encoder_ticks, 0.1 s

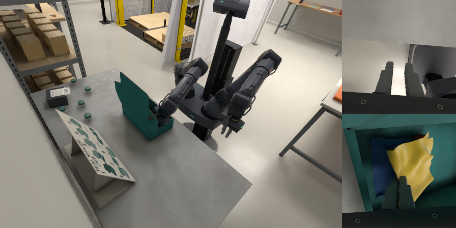R joints -64 74 -56 65 13 82 21, 493 27 76, 0 -44 -90, 1 -90 44, 2. L joints -13 -7 -29 107 -23 75 -11, 317 384 181, 0 -1 -100, 1 -100 1, 18. Torso joints 425. Base. Camera 992 606 885, -53 -49 -69, -74 66 10
1325,2885,1406,2784,2197,2982,2291,2,1904,1970,1715,3263,1785,2897,1923,18,425,0,0,2048

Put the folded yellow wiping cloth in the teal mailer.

1327,2897,1412,2779,2201,2976,2299,0,1904,1970,1715,3263,1785,2897,1923,18,425,0,0,2048
